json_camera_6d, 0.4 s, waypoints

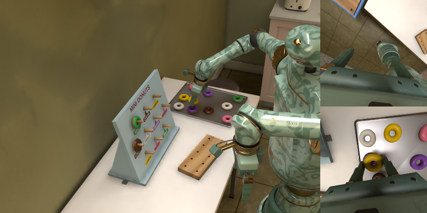R 170 -34 2066, -21 72 66, 33 -59 74, 53. L 228 206 1126, 4 80 60, -1 -60 80, 110. Base. Camera 1279, -4 -80 -60
{"right": {"position": [0.170, -0.034, 2.066], "rotation": [-0.922, -0.370, 0.116, 0.328, -0.586, 0.741], "gripper": 0.053}, "left": {"position": [0.228, 0.206, 1.126], "rotation": [-0.999, 0.037, 0.011, -0.013, -0.596, 0.803], "gripper": 0.110}, "base": [0.000, 0.000, 0.000]}

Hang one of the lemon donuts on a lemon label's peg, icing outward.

{"right": {"position": [0.123, 0.036, 1.948], "rotation": [-0.803, -0.590, -0.088, 0.349, -0.585, 0.732], "gripper": 0.053}, "left": {"position": [0.228, 0.206, 1.126], "rotation": [-0.999, 0.036, 0.010, -0.013, -0.596, 0.803], "gripper": 0.110}, "base": [0.000, 0.000, 0.000]}
